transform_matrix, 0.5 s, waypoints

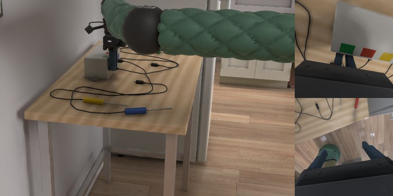R 580 -504 286, 0 0 -100, 0 -100 0, 110. L 873 -189 45, 0 0 -100, 13 -99 0, 11. Camera 306 1262 562, 27 -89 -38, -95 -30 2
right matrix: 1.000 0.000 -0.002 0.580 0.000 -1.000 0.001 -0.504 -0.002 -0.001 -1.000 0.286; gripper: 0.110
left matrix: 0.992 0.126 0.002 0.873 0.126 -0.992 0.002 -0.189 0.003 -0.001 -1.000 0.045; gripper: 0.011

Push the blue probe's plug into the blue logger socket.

right matrix: 1.000 0.000 -0.001 0.580 0.000 -1.000 0.001 -0.504 -0.001 -0.001 -1.000 0.286
left matrix: 0.992 0.124 0.006 0.875 0.124 -0.992 0.001 -0.189 0.006 0.000 -1.000 0.044; gripper: 0.032
